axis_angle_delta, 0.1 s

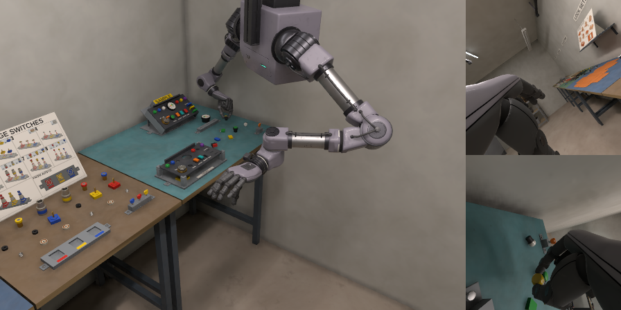R -33 -529 57, 17 51 -84, -84 52 14, 5, tips 14 31 124, 22 59 125, 5 44 63, -12 42 56, -28 39 51. L 378 374 227, 60 22 -77, -72 -26 -64, 96, tips 15 12 123, 26 -105 124, 5 -106 125, -16 -106 122, -40 -102 103. Base. Camera 809 1349 981, -37 -79 -49, -91 42 1

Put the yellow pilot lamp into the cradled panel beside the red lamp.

right position: 2.9 -2.5 2.0; rotation: -0.51 -0.52 0.69 2.9; gripper: 0.0; thumb: 0.3 1.3 -0.4; index: -0.1 -1.3 -0.5; middle: 0.0 0.0 0.0; ring: 0.0 -0.1 0.1; little: 0.0 0.0 0.0
left position: 0.0 0.0 0.0
base: 0.0 0.0 0.0
